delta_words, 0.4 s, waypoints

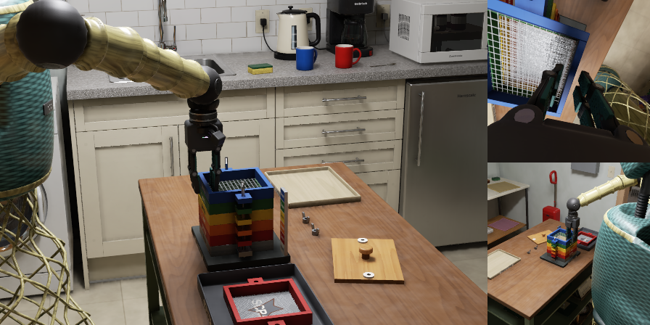R -99 595 1634, -1 100 0, -97 -1 -23, 30. Base. Camera 771, 0 32 95, 100 2 0

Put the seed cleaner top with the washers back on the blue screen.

R right 11 up 70 near 2 ccw 1
